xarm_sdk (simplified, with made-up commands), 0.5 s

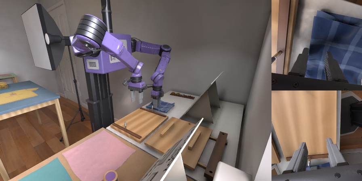R 322 -95 917, 0 0 -100, -100 7 0, 44. L 378 93 817, 0 0 -100, 8 100 0, 38. Base. Camera 721 -742 1239, -50 80 -32, 85 52 -3
right.set_servo_cartesian([321.5, -95.3, 917.0, 179.8, -0.1, -94.0])
right.set_gripper_position(401)
left.set_servo_cartesian([377.6, 93.0, 816.7, -179.8, -0.2, 175.3])
left.set_gripper_position(345)
base.move(0.0, 0.0, 0.0)

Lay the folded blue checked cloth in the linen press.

right.set_servo_cartesian([327.2, -89.4, 916.2, 180.0, 0.2, -94.2])
left.set_servo_cartesian([397.0, 133.9, 859.5, -179.0, 1.2, 154.7])
